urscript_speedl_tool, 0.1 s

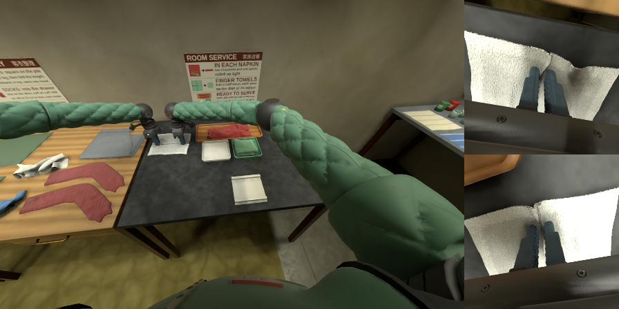R -294 626 701, 0 100 0, 6 0 -100, 10. L -445 626 692, 0 100 0, -6 0 100, 9. Base. Head -7 46. Camera 1441, 0 72 69, 100 0 0

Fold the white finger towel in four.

speedl(in_tool([0.001, 0.000, -0.008, 0.00, 0.00, 0.00]), a=5) # right
rq_move(239) # right
speedl(in_tool([-0.003, 0.003, 0.000, 0.00, 0.00, 0.00]), a=5) # left
rq_move(241) # left
set_base([0.000, 0.000, 0.00])
set_head([0.00, 0.00])
